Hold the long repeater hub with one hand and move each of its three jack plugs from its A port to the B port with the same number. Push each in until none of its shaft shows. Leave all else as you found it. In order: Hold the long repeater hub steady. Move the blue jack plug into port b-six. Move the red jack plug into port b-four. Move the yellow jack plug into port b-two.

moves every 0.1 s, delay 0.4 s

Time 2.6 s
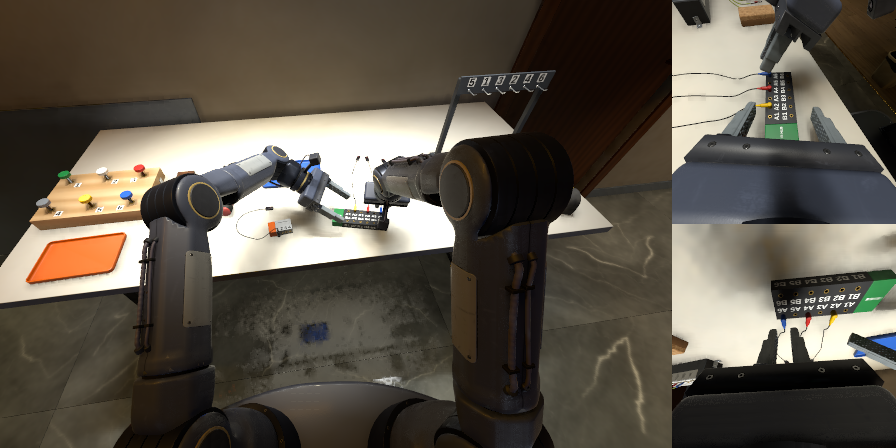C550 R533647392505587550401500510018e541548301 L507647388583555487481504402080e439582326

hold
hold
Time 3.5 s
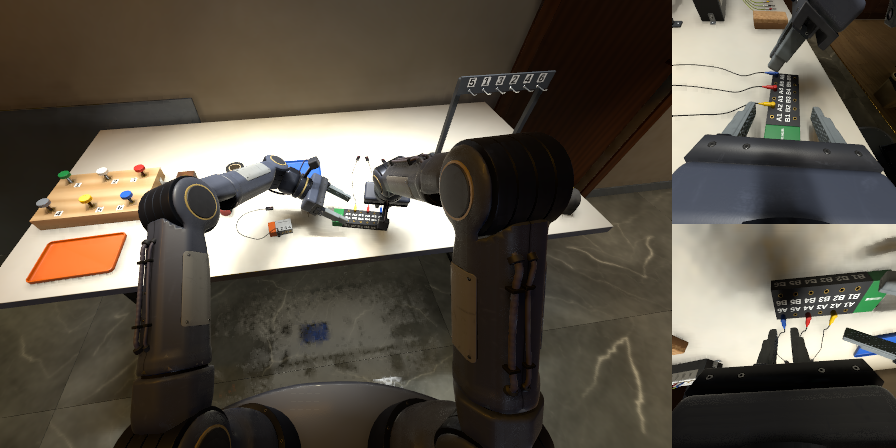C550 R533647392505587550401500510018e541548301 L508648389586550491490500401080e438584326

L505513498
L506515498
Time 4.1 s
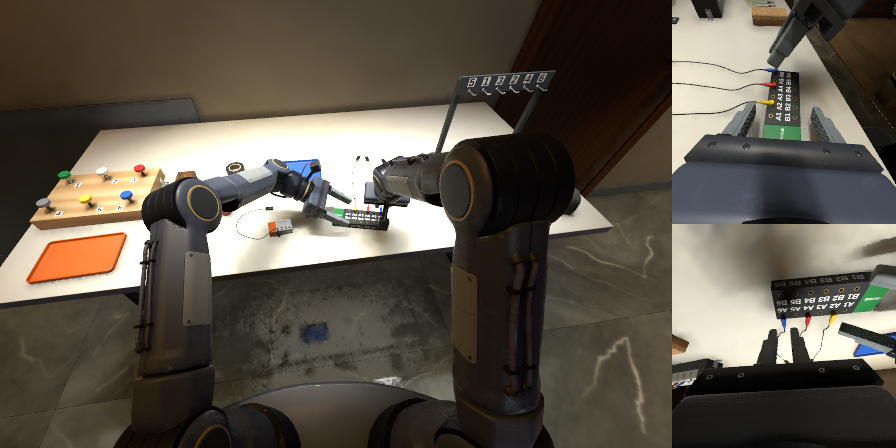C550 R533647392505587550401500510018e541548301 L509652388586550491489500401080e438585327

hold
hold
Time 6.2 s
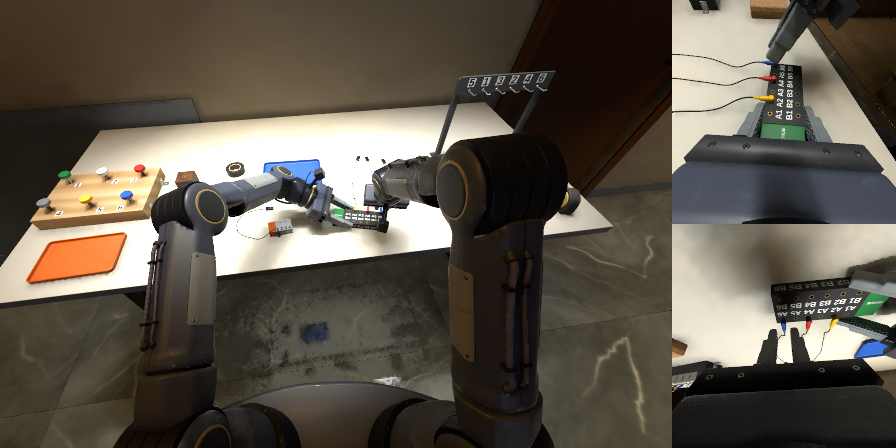C550 R533649392505587550401500510018e540549302 L511657388586550491490500401055e439589328

hold
hold
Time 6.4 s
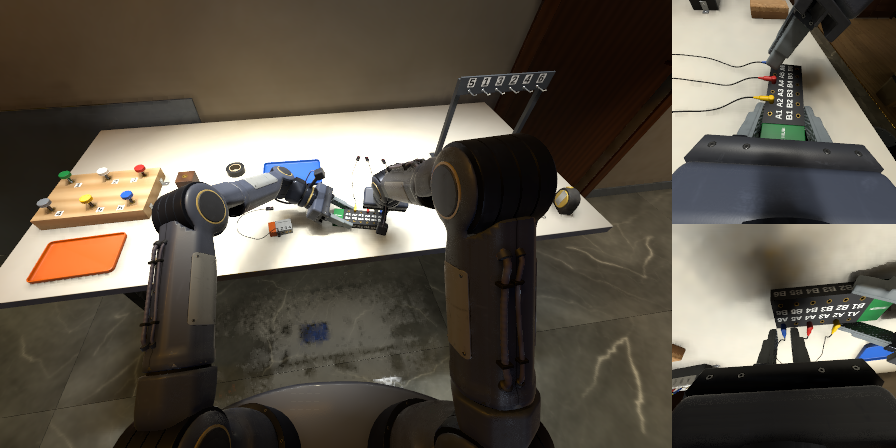C550 R533652392505587550401500510018e539550304 L511657388586550491490500401055e439589329

R500499500500500500482
hold
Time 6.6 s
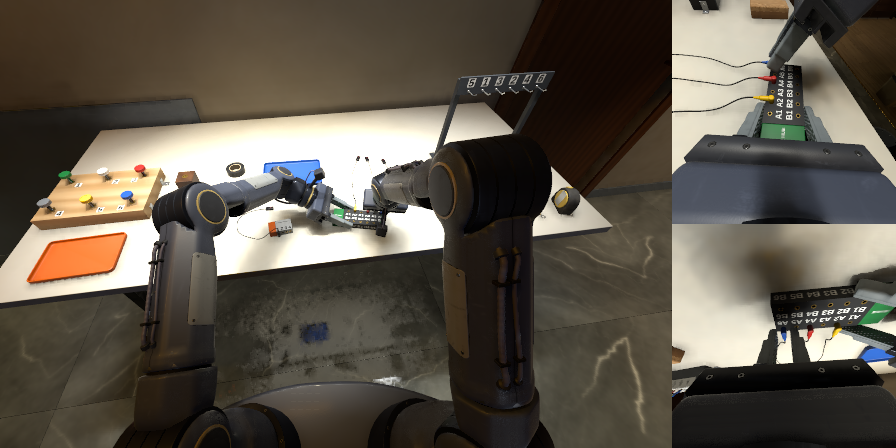C550 R533653392505587550401500510018e539550305 L511657389586550491490500401055e439589329

hold
hold
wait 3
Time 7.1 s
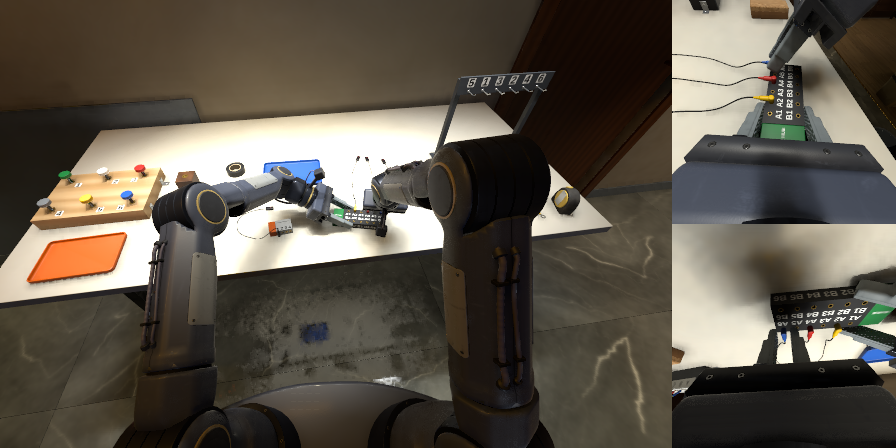C550 R533653392505587550401500510018e539551305 L511657389586550491490500401055e439589329

hold
hold
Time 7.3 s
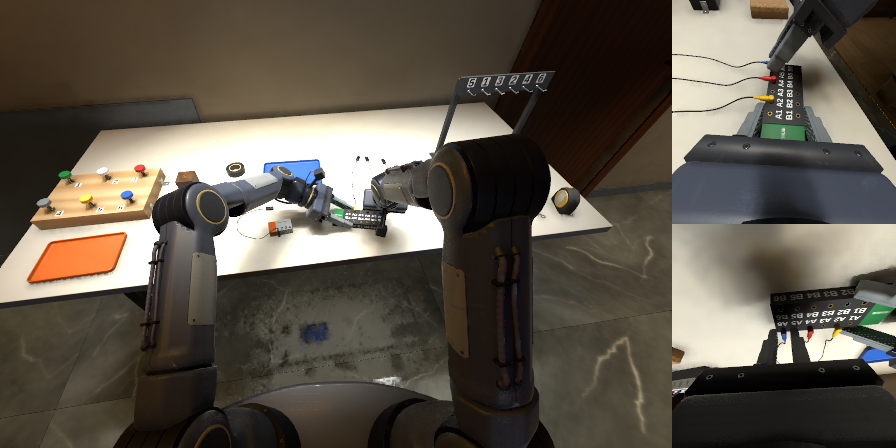C550 R533653392505587550401500510013e539551305 L511657389586550491490500401055e439589329

hold
R500496500
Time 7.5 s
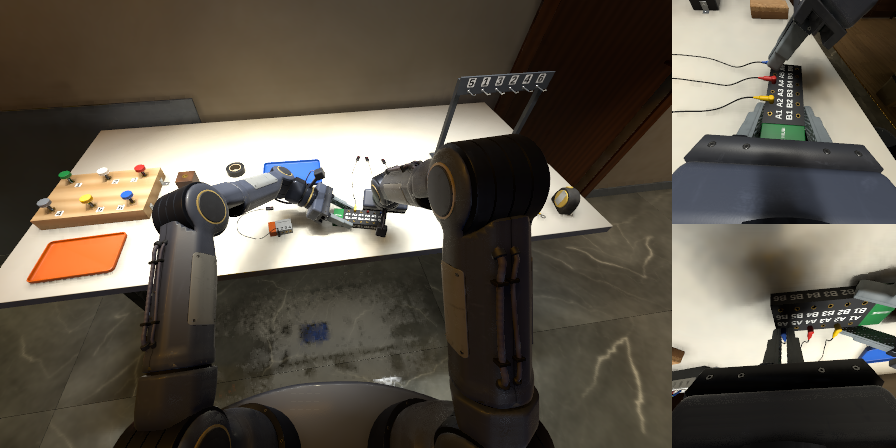C550 R533653392505587550401500511007e539551305 L511657389586550491490500401055e439589329

R500493500
R500490500 L499512499500500503500
R500487500
R500487499
R500491497
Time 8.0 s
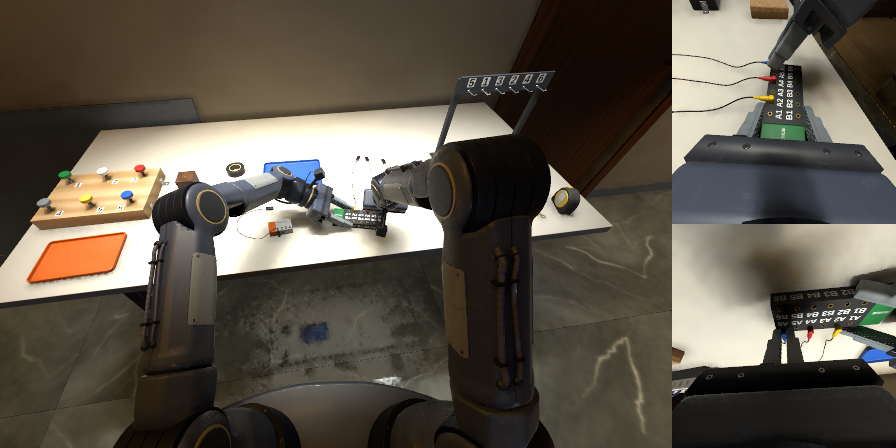C550 R533653392505587549401500511007e539551305 L511657389586550491489500401055e439589329

R500495492
R499498487
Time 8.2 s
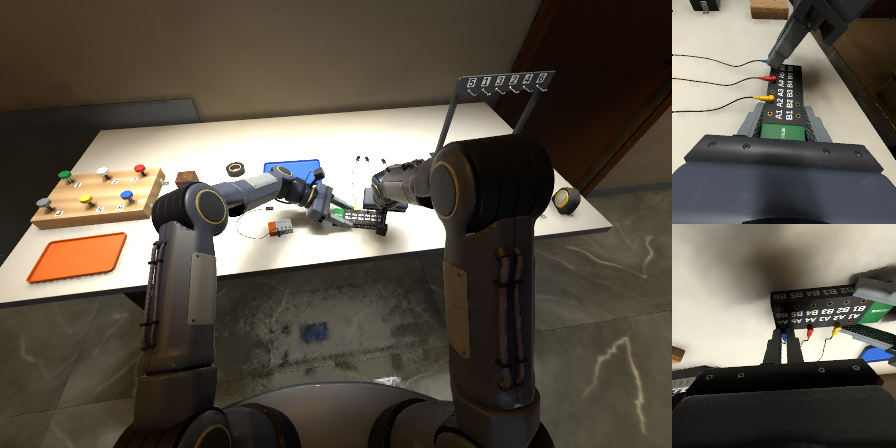C550 R533652392505587549401500511007e539550304 L511657389586550491490500401055e439589329

R498499483
R498501481
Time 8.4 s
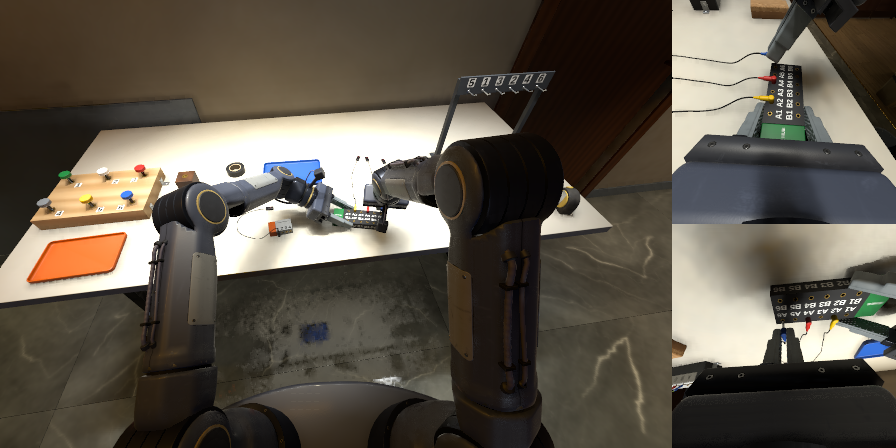C550 R533649393505587550401500510007e540549303 L511657389586550491490500401055e439589329

R499502485
R499503489
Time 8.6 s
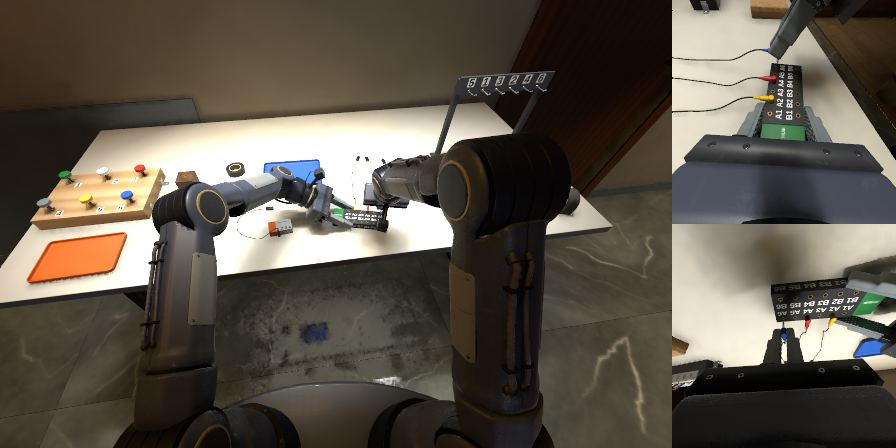C550 R532648391505587550401500510007e540548302 L511657389586550491490500401055e439589329

R499502494
hold
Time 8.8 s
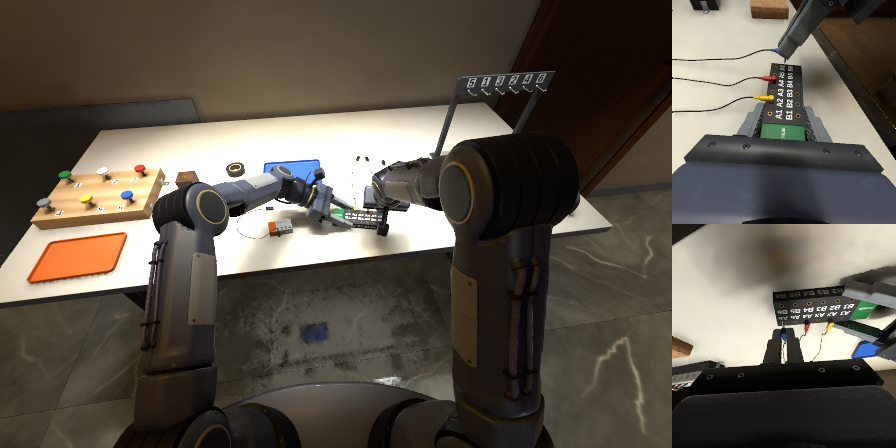C550 R532647388505587550401500510007e540546299 L511657389586550491490500401055e439589329

hold
hold
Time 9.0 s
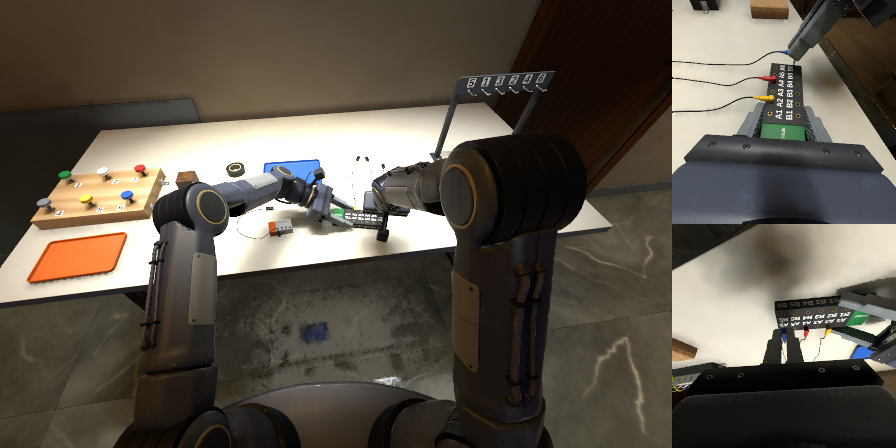C550 R532648384505587550401500510007e539545297 L511657389586550491490500401055e439589329

hold
R501500500
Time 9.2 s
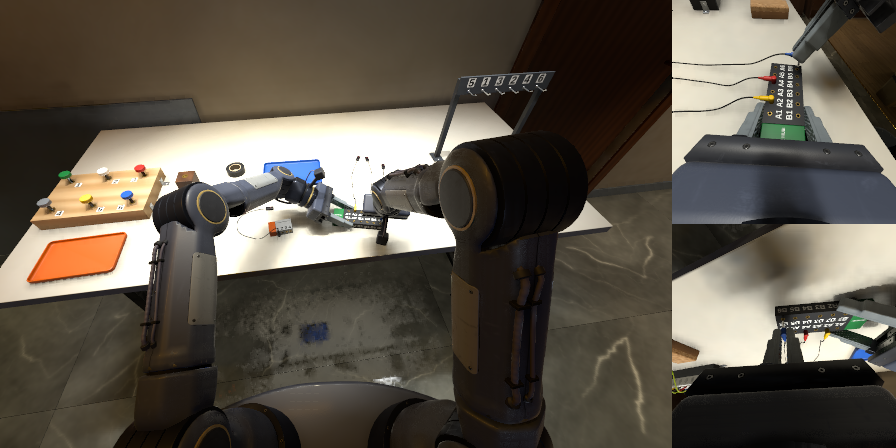C550 R532648383505587550401500511007e538545297 L511657389586550491490500401055e439589329

hold
hold
hold
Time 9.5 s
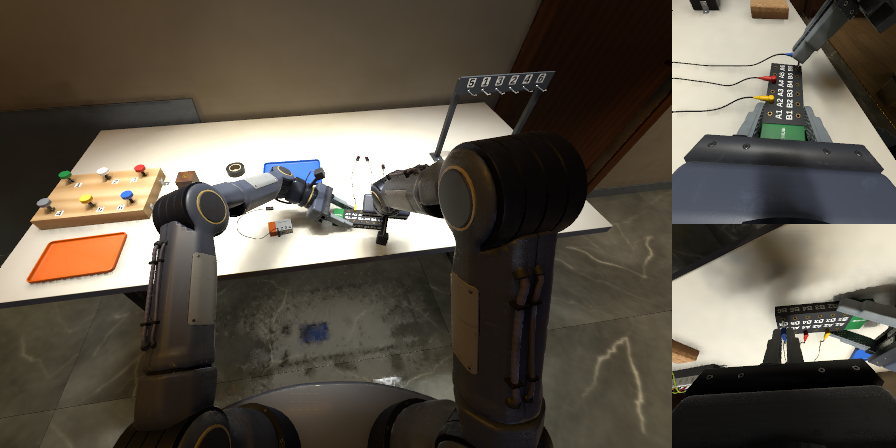C550 R532648383505587550401500510007e538545297 L511657389586550491490500401055e439589329

R500502500
R500506500
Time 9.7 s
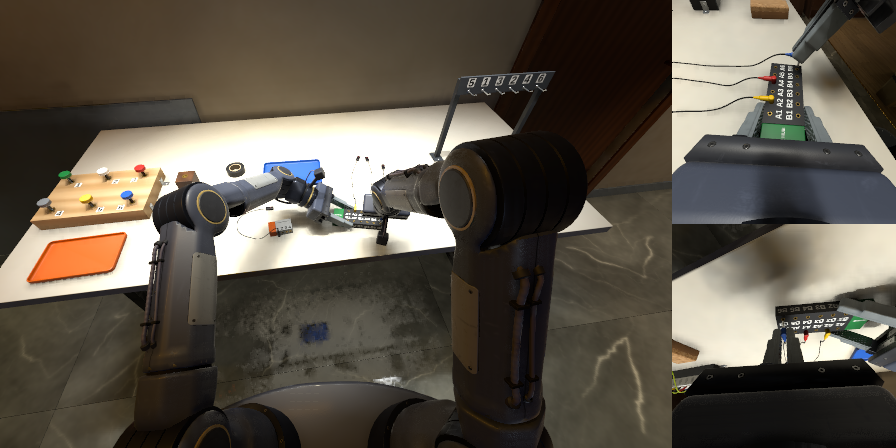C550 R532649383505587550401500511007e539545297 L511657389586550491490500401055e439589329

R500508500
R500509499
R500509499
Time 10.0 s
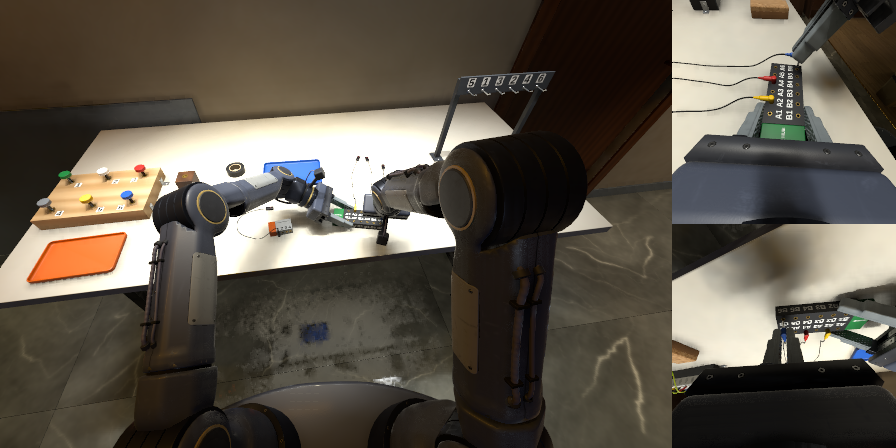C550 R532649383505587550401500510007e539545297 L511657389586550491490500401055e439589329

R500509499
R500507499
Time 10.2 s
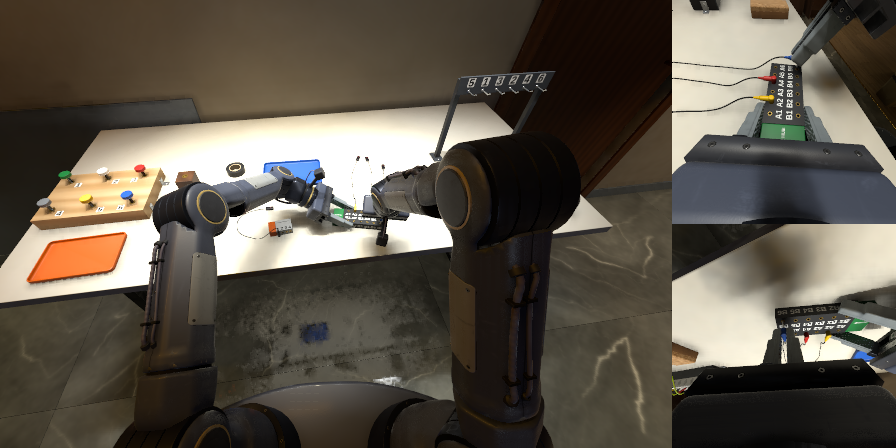C550 R532650383505587550401500510007e538545298 L511657389586550491490500401055e439589329

R500508499
R500508499
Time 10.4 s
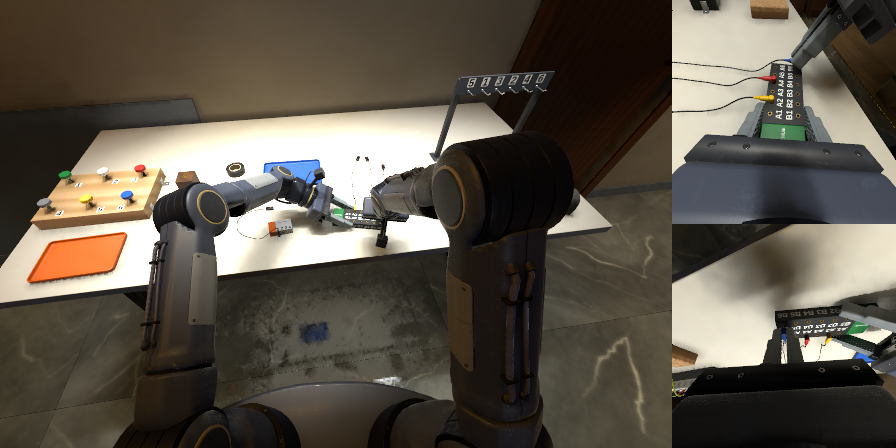C550 R532652383505586550401500511007e537546298 L511657389586550491490500401055e439590329

R500509499
R500507499
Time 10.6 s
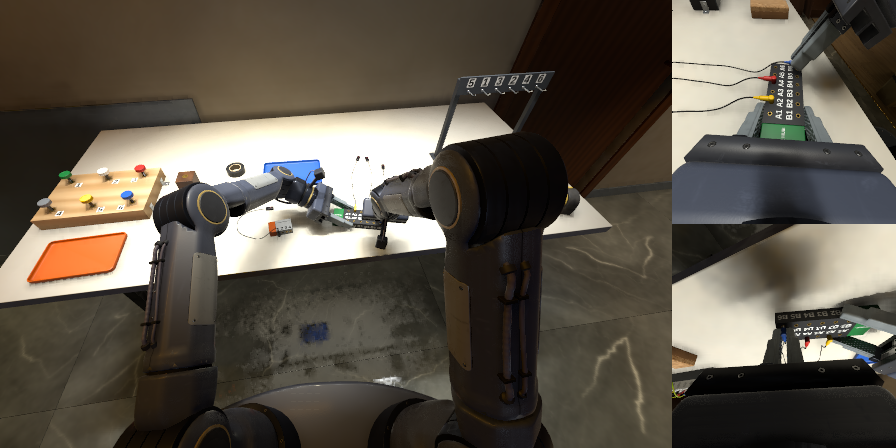C550 R532652383505586550401500511007e537546299 L511657389586550491490500401055e440590329

R500507499
hold
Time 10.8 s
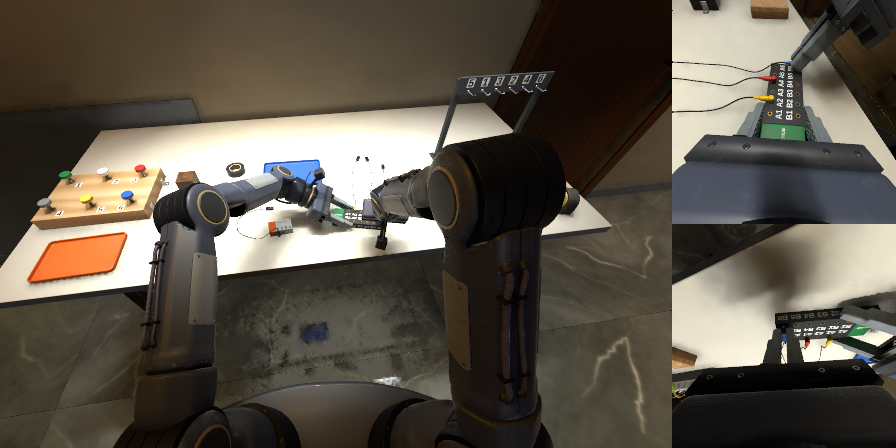C550 R532653383505586550401500510007e536547299 L511657389586550491490500401055e440590329

hold
R500503499
R500500499
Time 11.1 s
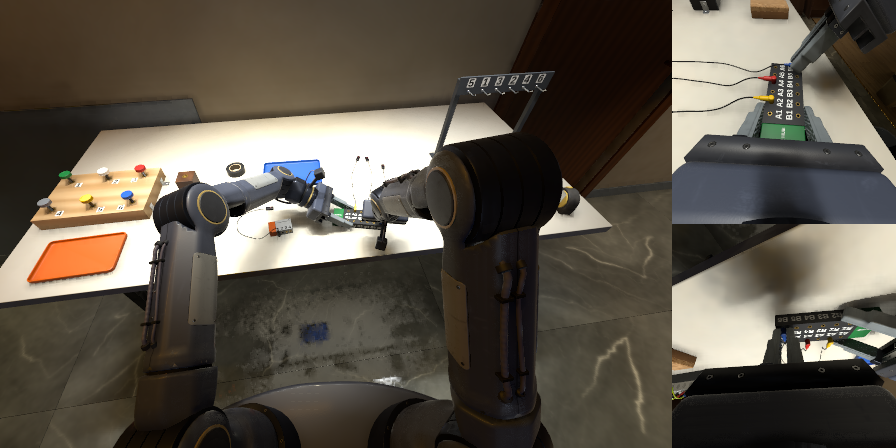C550 R532653383505586551401500511007e536547300 L511657389586550491490500401055e440590329

R500499499
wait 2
R500499499500500500511
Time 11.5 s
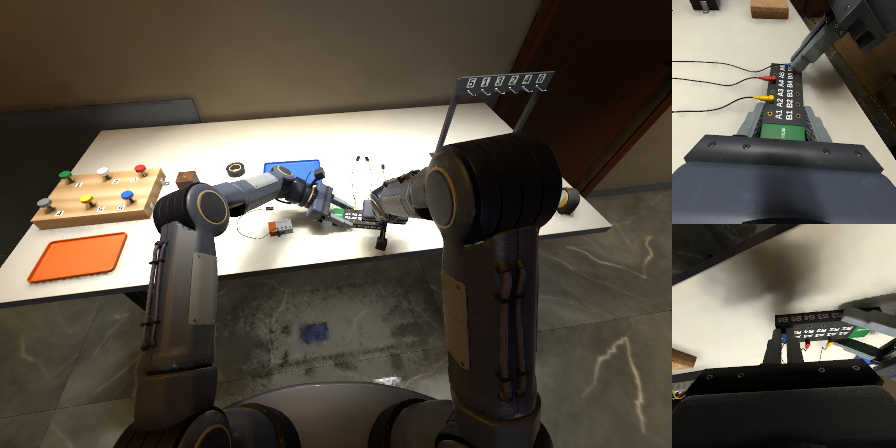C550 R532653383505586550401500511007e536547299 L511657389586550491490500401055e440590329

hold
hold
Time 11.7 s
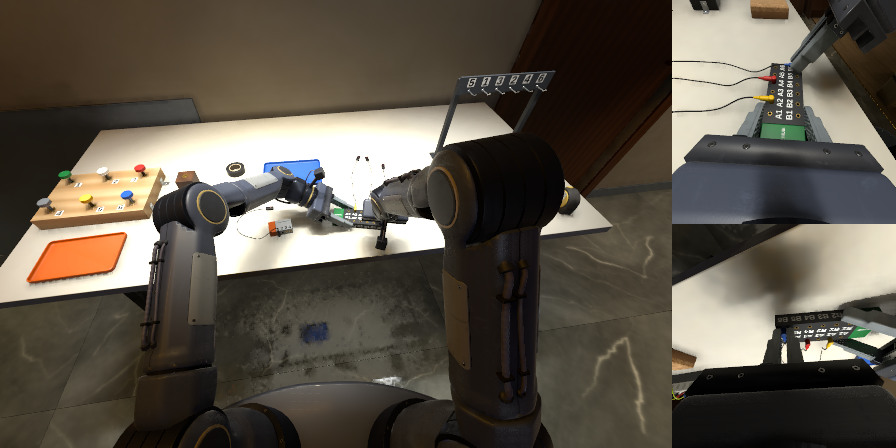C550 R532653383505587550401500511007e537547299 L511657389586550491490500401055e439589329

hold
hold
hold
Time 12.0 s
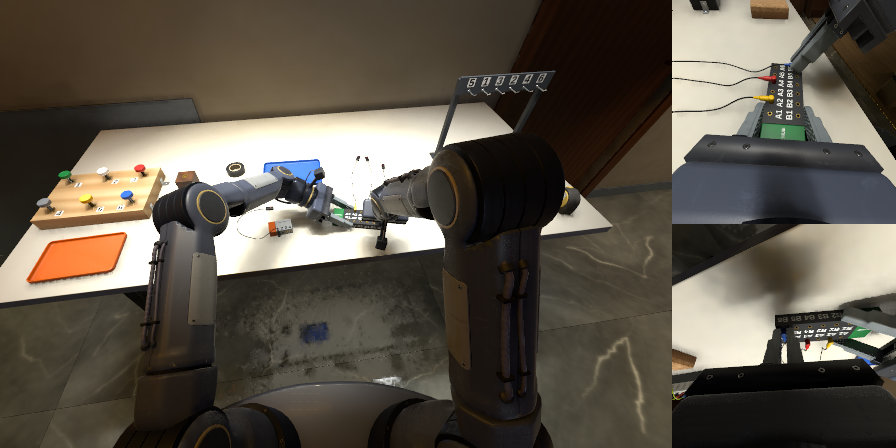C550 R532653383505587550401500511007e537547299 L511657389586550491490500401055e439589329

R500497500
R500492500
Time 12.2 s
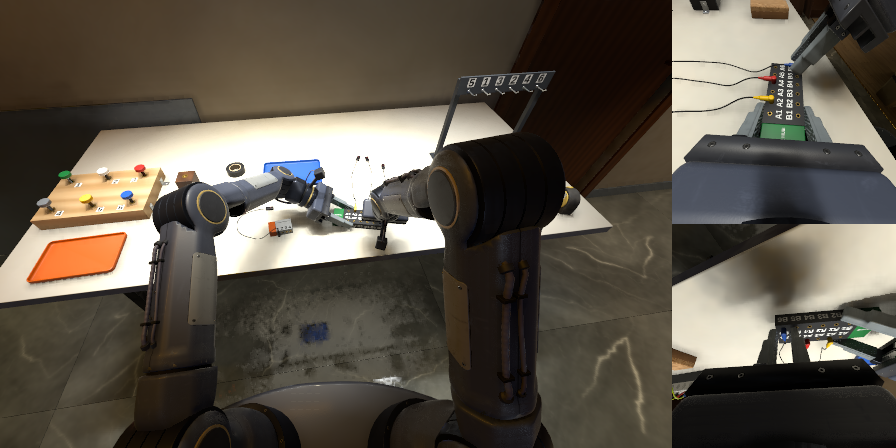C550 R532653383505587550401500510018e537547299 L511657389586550491490500401055e439589329

R499488502
R496485506
R491487512
R486492519
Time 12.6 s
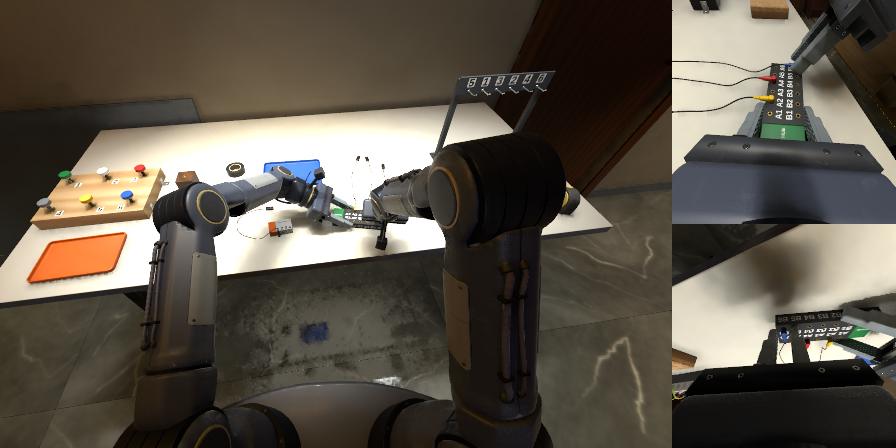C550 R532653383505587550401500511018e537546299 L511657389586550491490500401055e439589329

R484501520
R485507519
